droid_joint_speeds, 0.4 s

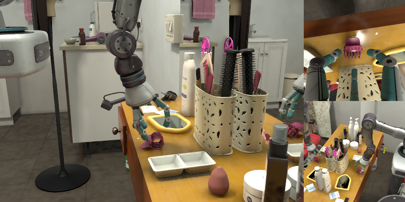R joints -6 65 129 -32 -46, 390 37 53, 32 3 -95, 57 79 22, 62, tips 0 -38 123, 33 19 123, -33 19 123. Torso joints 709. Camera 263 -688 326, 17 95 -26, 98 -18 -1

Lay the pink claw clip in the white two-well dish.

[0.00, 0.04, -0.03, 0.00, 0.00, 0.48, 0.000, 0.000, 0.000, 0.000, 0.000, 0.000, 0.000, 0.000, 0.000, 0.000]
